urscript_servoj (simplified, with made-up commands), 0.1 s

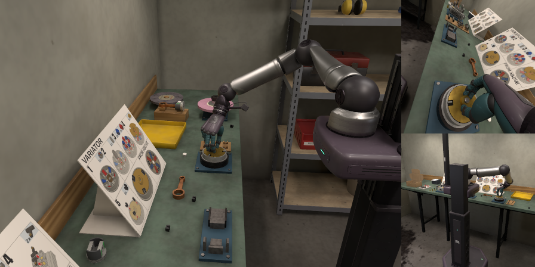R joints 78 82 60 83 -32 51 -86, 485 -228 74, -1 2 -100, 50 87 2, 20, tips 15 30 124, 24 65 125, 7 65 125, -10 43 56, -22 41 51. Torso joints 839. Base. Camera 443 925 709, 8 -89 -44, -100 -9 0
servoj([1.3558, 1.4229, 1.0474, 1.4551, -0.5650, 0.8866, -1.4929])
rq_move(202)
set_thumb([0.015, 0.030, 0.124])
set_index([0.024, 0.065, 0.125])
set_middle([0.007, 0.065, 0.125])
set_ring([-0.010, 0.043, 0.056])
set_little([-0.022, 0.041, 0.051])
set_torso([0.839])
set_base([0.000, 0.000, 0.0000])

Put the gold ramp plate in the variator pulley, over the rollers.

servoj([1.3551, 1.4225, 1.0476, 1.4564, -0.5647, 0.8859, -1.4917])
rq_move(241)
set_thumb([0.015, 0.034, 0.123])
set_index([0.024, 0.063, 0.124])
set_middle([0.007, 0.063, 0.124])
set_little([-0.022, 0.042, 0.051])
